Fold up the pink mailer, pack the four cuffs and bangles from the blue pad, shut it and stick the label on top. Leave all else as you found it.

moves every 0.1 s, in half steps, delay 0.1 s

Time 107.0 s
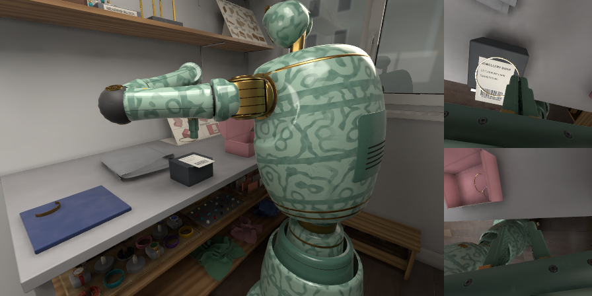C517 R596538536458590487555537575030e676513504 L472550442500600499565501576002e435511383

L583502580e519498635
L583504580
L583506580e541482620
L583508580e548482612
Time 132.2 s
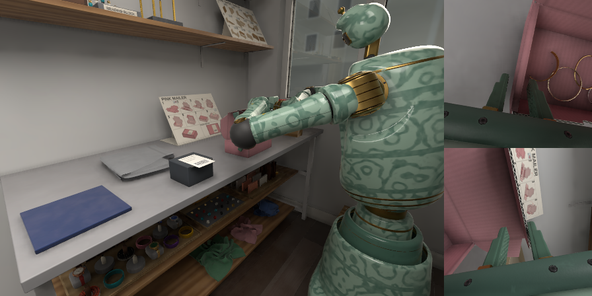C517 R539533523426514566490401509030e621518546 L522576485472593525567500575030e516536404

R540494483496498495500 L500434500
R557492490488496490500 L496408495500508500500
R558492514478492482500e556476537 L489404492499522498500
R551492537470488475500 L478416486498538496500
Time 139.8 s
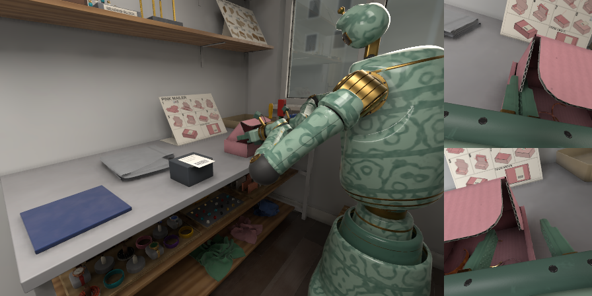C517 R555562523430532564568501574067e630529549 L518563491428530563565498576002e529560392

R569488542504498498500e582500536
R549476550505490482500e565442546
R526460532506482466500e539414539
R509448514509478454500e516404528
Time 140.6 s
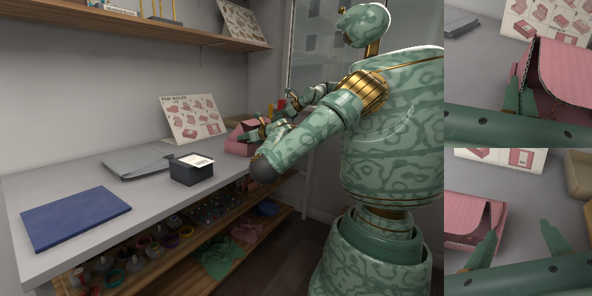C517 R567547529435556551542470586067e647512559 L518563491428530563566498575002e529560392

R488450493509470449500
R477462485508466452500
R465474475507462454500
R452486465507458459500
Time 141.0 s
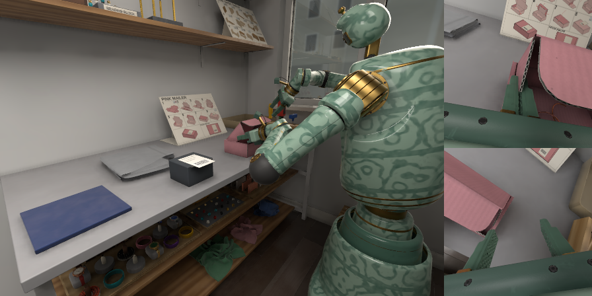C517 R563536526451578540500454589067e643497557 L518563491428530563566499575002e529560392

R442498459506454462500
R438502455505454464500
R437504453505454464500
R438504455505452464500e424512448
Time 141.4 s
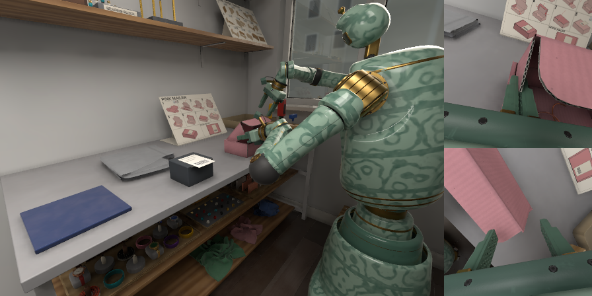C517 R550535517464589529456457579067e628495549 L518563491428530563566499575002e529560392

R442502459505454469500e429514445
R465502475502472481500
hold
hold
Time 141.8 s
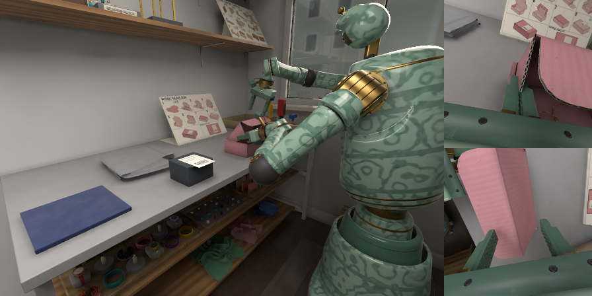C517 R541535509475594522430467563067e614496539 L518563491428530563566498575002e529560392

hold
hold
hold
R500500500
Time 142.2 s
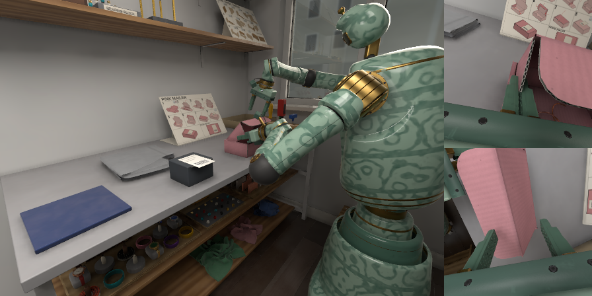C517 R541536509475594522430466563067e614496539 L518563491428530563566498575002e529560392

hold
R500500500
hold
hold
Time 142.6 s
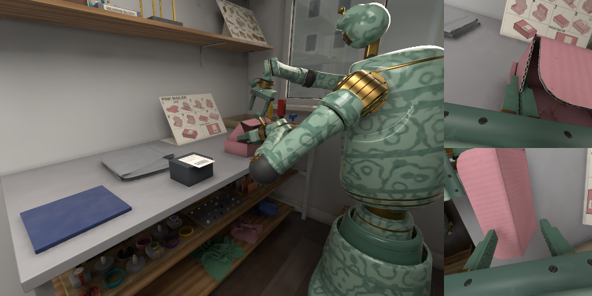C517 R541536509475594522430466563067e614496539 L518563491428530563566498575002e529560392

R502514499
R504528498500502500500
R502532499498502496500
R498532501494502492500
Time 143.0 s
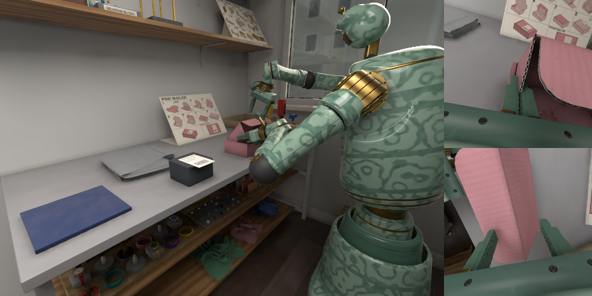C517 R541540509475594523431466564067e614498539 L518563491428530563566498575002e529560392

R495530504490502489500
R494530505487500486500
R493528508482500482500
R491526509479500479500
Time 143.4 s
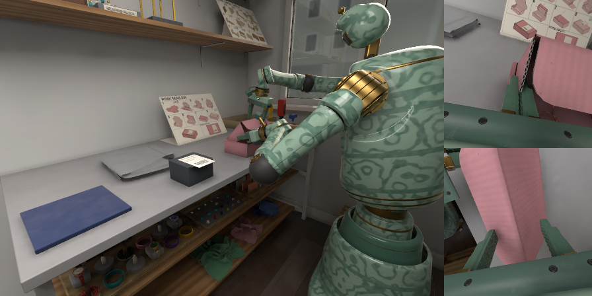C517 R540547510485598514428479567067e612502538 L518563491428530563566499575002e529560392

R493524508478500477500
R495522507481500478500
R493518508481500478500
R493516508481500480500
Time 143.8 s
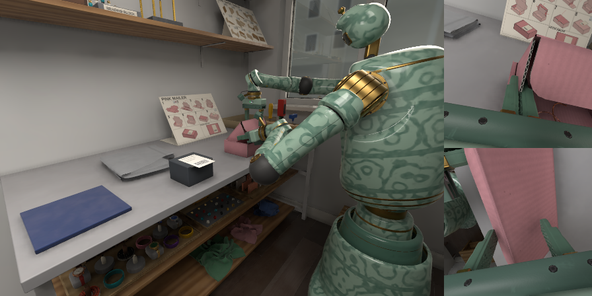C517 R538551512503600497427504568068e607506533 L518563491428530563566499575002e529560392

R495510504489500487500
hold
hold
hold
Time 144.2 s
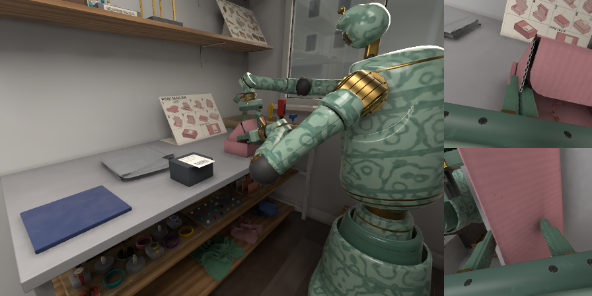C517 R537553513511599490427515567068e603507528 L518563491428530563565499576002e529560392

hold
hold
hold
L500502500499502498518
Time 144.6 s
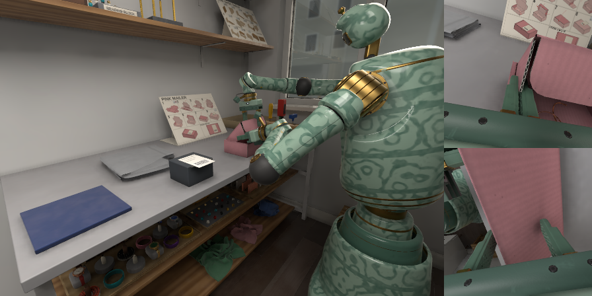C517 R537553513511599490427515567068e603507528 L518563491428530563565499576002e529560392

R497502504 L506502495
R495502504 L535496467499500498500e509510482
R497502504 L556492437e518518464
R498502501500498500500 L516490423e499490434
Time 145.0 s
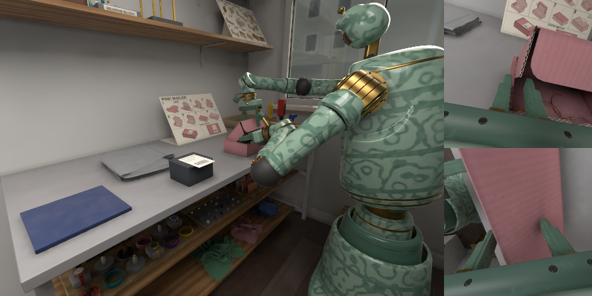C517 R537553513511599490427514567068e603507527 L523563486429531563566499575020e530561390

R497502504 L462488425494502501500e472448411
R495502504 L442480448476512505500e455418426
R497504504504500503500 L446470471457522508500
R504512498512500510500 L451464482447528510500
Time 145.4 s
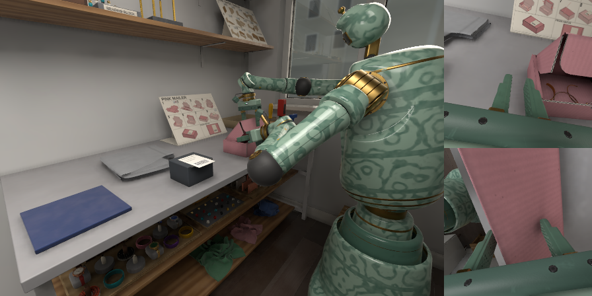C517 R536553514510599491426514566068e602507527 L516559473432537563571510570020e525552374

R508520494519500520500 L453462485445528511500
R509524491521498525500 L453464485446528508500
R509526491520498523500 L454466482446528508500
R509526491520500523500 L452468470448530512500
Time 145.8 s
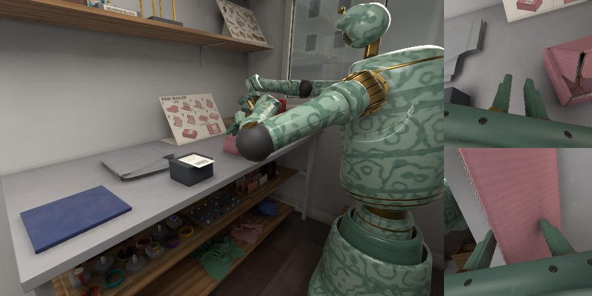C517 R537557513495600505426493567068e608509534 L505551469442558557581539543020e518533370

R507528492520500523500 L450474456450534516500
R507528492519498520500 L448486434456536519500
R507526492514498515500 L446496413461538521500
R509518491495500494500 L446502402464540522500
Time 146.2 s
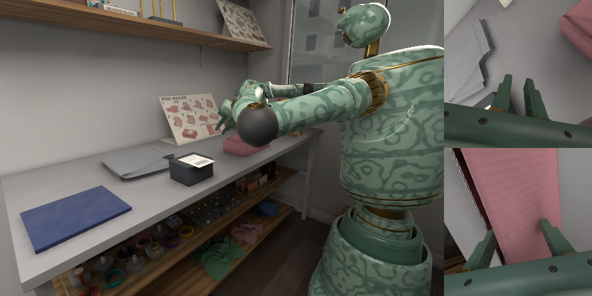C517 R539562512478595520429470564069e612513539 L494547457447571548581559503020e517522362

R513510489475500472500 L448504398468542525500
R511512490470500466500 L458506396473538527500
R511518490473500471500 L472508396479532526500
R508522494482500482500 L499516401491522527500
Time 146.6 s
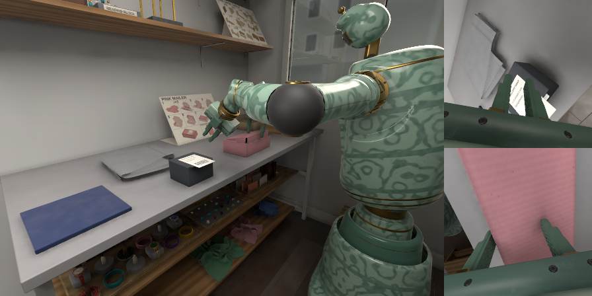C517 R540564510494600506426491566069e611513537 L484548434448572546564568466020e530511341

R505524497490500489500 L523522406504514527500e602432426
R504516498 L536524414511510528500e606454435
R504506498 L536528423516506528500e604492443
R502490499 L524536453520504528500e576544459
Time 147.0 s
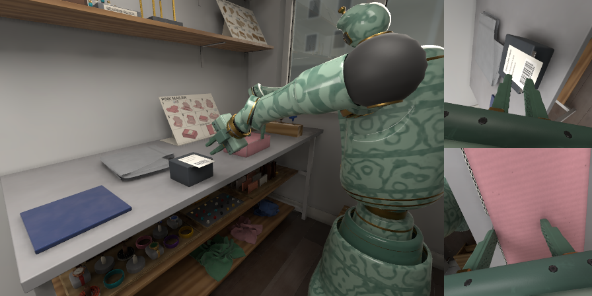C517 R541566510499600500425499567068e609515535 L489553413439558554544581462020e551497325

R502472499 L509540482524502526500e548586475
R501458502 L505542496523500524500e540604483
R506452522495500504500 L504530500515502517500e524574495
R511450546490500512500 Le511530499
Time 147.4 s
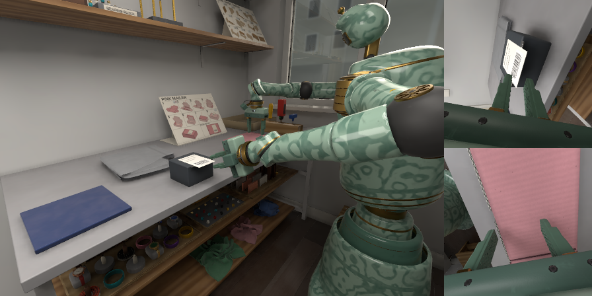C517 R541560510499600499425500566067e609511536 L491561409431536563527593477020e565513318

R514456566488500517500
R513458574486500518500 L503498501498500501500
R513460574485500519500
R514462571485500519500
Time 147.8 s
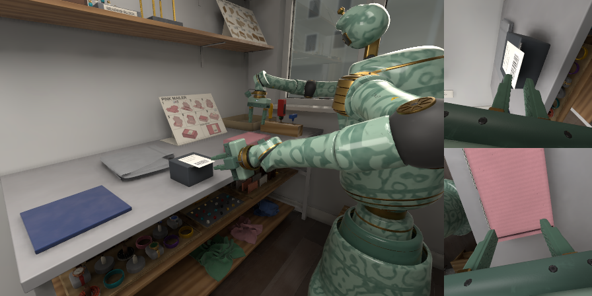C517 R544550525486599490425497567067e619510545 L492562409430534563525594477020e567517318

R511476550491500513500
L500500500
R500498500
hold
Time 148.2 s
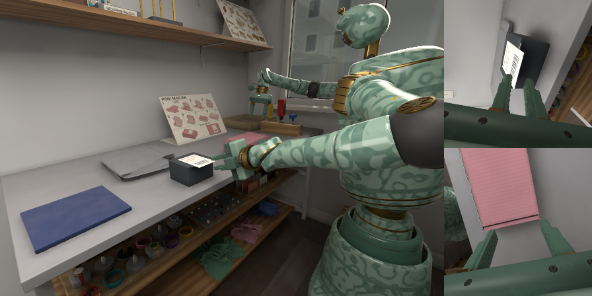C517 R545546534479596484426495567067e627511551 L492562409430534563525594477020e566517318

hold
hold
hold
L503498501
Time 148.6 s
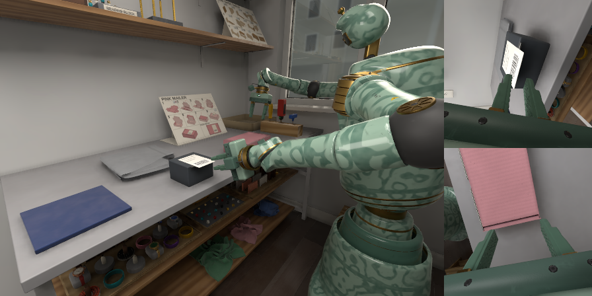C517 R545546534479596484426495567067e627511551 L492562409430534563525594477020e566517318

hold
hold
hold
hold
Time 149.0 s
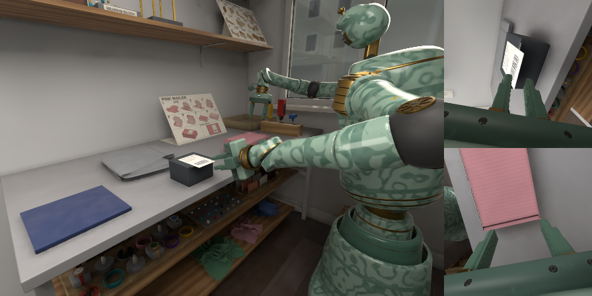C517 R545546534479596484426495567067e627511551 L492562409430534563525594477020e566517318

R504498509500500500466 L489506510500500500515
R507498519 L479512521
R507500523500498500500 L476512525
R508500521 L476510523
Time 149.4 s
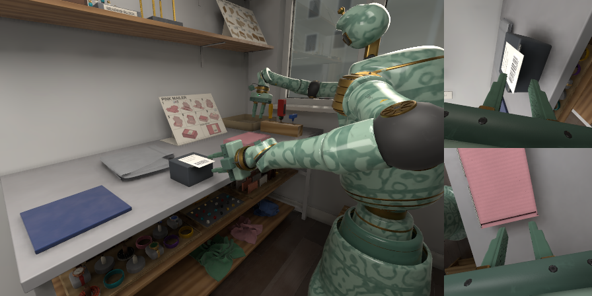C517 R546545536479596484426495567033e628511551 L489564412431534563525594477035e562518319

L476506523
R504500503 L477504522
L486504513e473494513
L497500504
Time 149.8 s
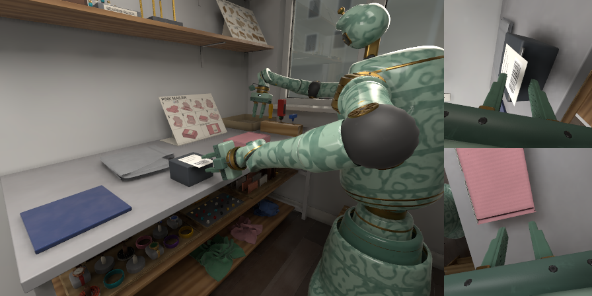C517 R547546539479596484425495566033e629511552 L483566417431534563525594477035e554519323

hold
hold
L500500500500500500465
hold
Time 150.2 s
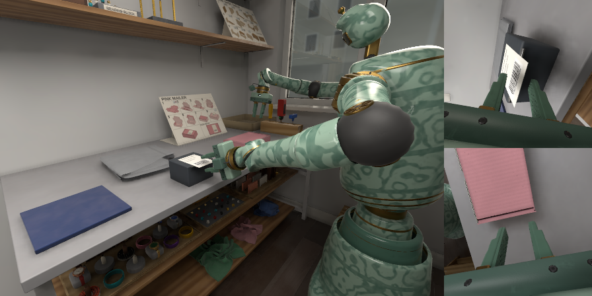C517 R547546539479596484425495566033e629511552 L483566417431534563525594477034e552518324

hold
hold
R497500499 L502510499
L502502499
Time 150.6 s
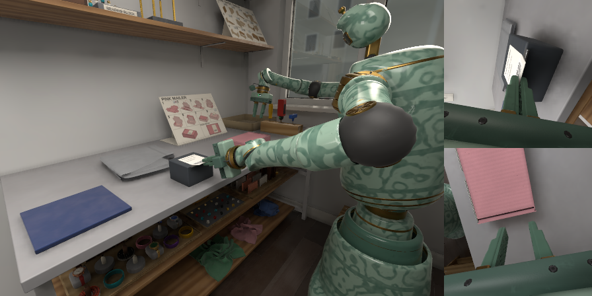C517 R547546539479596484425494566033e629511552 L483564417430532564523595478001e553518324

L502494499
L505488497
L508478494
L511472490
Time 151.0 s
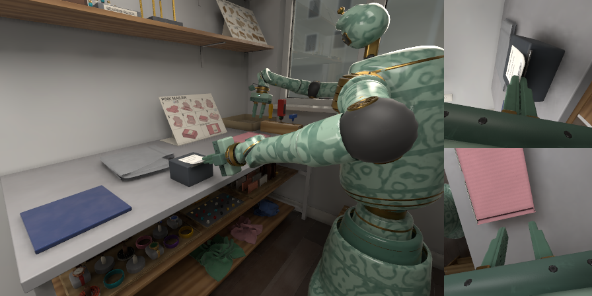C517 R547546539479596484425495566033e629511552 L484562417430534563525594477000e553517323

L513466489499500498500
L515454486494498492500
L518440482486498485500e518424491
L512440507482500482500
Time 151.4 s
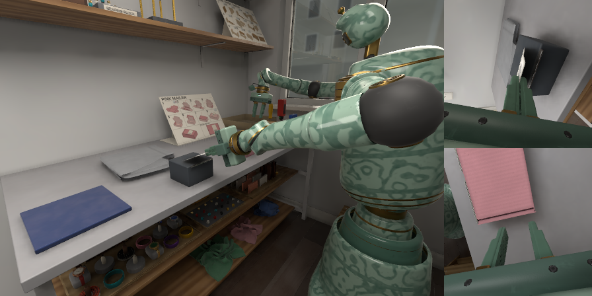C517 R547545538479596484425495566033e629511552 L486553414431540561530592474000e557510321

L503448547485502483500
L501468566489502486500
L506484562492500493500
L508492554496500495500
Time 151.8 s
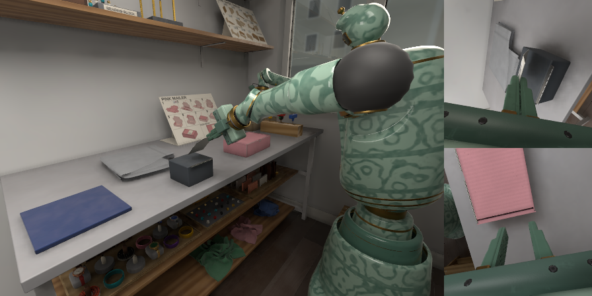C517 R547546539479596484425495566033e629511552 L487544424437554557540584464000e549499326

R502498499 L508494554498500496500
L513494554496500497500
L521494552496500497500
L526494550496500497500
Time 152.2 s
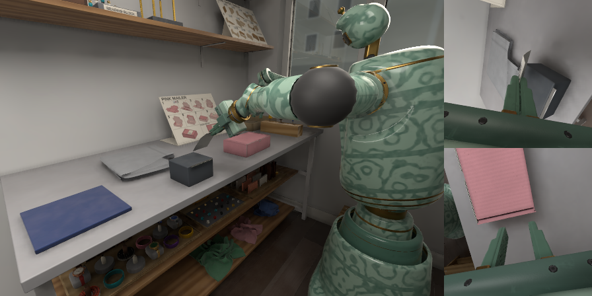C517 R547546539479596484425495566033e629511552 L490543436439557555542582462000e537505334

L528494549496500497500
L524494564496498495500
L520494586494498492500
L522492600494500492500e432536622
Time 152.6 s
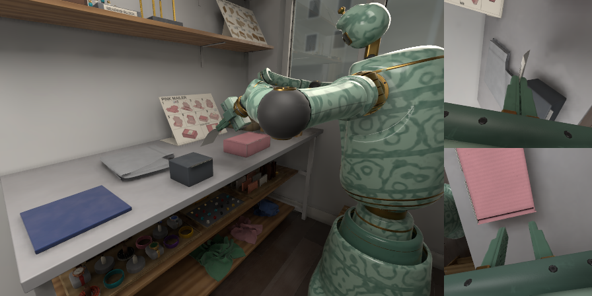C517 R547545538479596484425494566033e629511552 L495542449441561553546579460000e526513346

L527492600493500495500e444522627
L536494598e458518625
L550500594501500502500
L562502586504500505500
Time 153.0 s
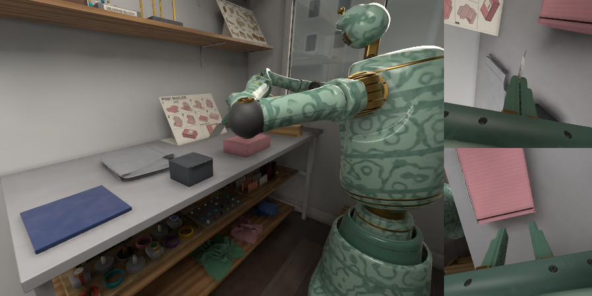C517 R547545539479596484425495566033e629511552 L502541472443565550549576457000e513520373

L569504578505500506500
L572506576506500508500
L575508577507500510500
L575508577509500509500
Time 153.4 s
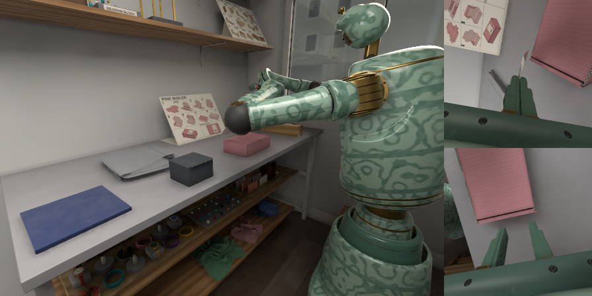C517 R547546539479596484425495566033e629511552 L515542488440561552546579460000e512524398

L574508575509500509500
L574508575509500509500
L573506573508500507500
L555504553505502506500
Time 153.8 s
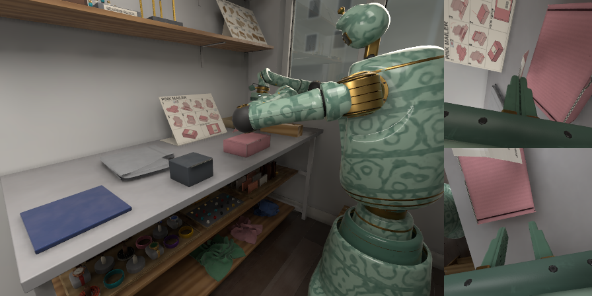C517 R547546539479596484425495566033e629511552 L533544508436552556539585466000e518528423

L526502521
hold
hold
hold
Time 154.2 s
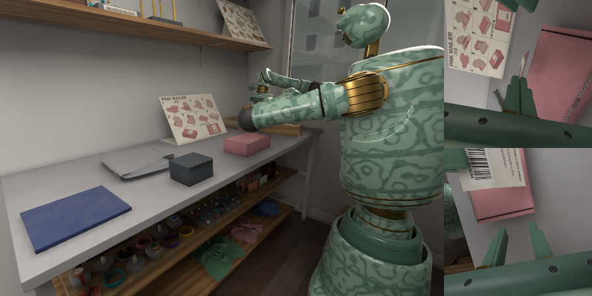C517 R547545538479596484425495566033e629511552 L538545513435550557537587467000e523530431

hold
hold
R487508486499500498500 L502520499
R474518475500500496500 L502542499
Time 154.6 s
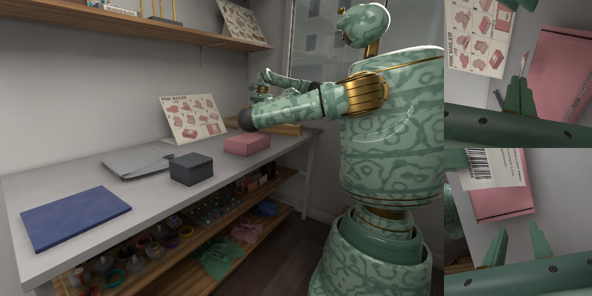C517 R546546538479596484425495566033e629511552 L538545513435550558537587467000e523530431

R470522470502500495500 L505546493e501518493
R470520470500500496500 L512538488e504516494
R472518469500500496500 L516532488e506518495
R472520469 L514532489e505520496
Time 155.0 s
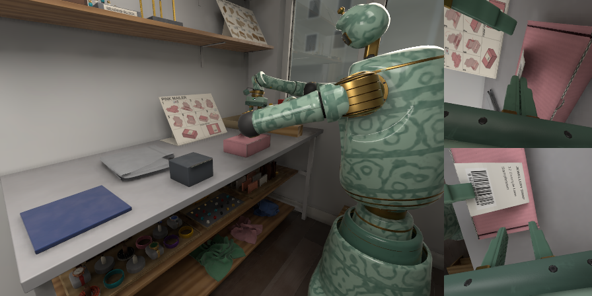C517 R540551532483597484425498566033e621512547 L540555511435550557537587467000e524534430

R470520470501500497500 L510532488e505520496
R470522470500500496500 L509530491e505516496
R471528467 L506516495
R474538468
